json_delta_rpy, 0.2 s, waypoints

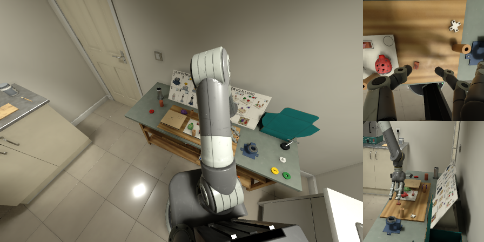R 450 -228 121, 4 -11 -99, -65 -76 6, 57, tips 0 -41 176, 30 125 157, 0 39 178, -30 124 157. Base. Camera 14 145 907, 60 -10 -80, -17 -99 0

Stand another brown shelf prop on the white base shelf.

{"arm": {"position": {"x": -21.4, "y": -62.8, "z": -0.8}, "rotation": {"roll": -10.6, "pitch": -3.9, "yaw": -30.5}, "thumb": {"thumb_x": 0.0, "thumb_y": -0.4, "thumb_z": 0.0}, "index": {"index_x": 0.0, "index_y": 0.1, "index_z": -0.2}, "middle": {"middle_x": 0.0, "middle_y": 0.1, "middle_z": -0.1}, "ring": {"ring_x": 0.0, "ring_y": 0.2, "ring_z": 0.3}}, "base": {"forward": 0.3, "left": 0.0, "turn_left": 0.0}}
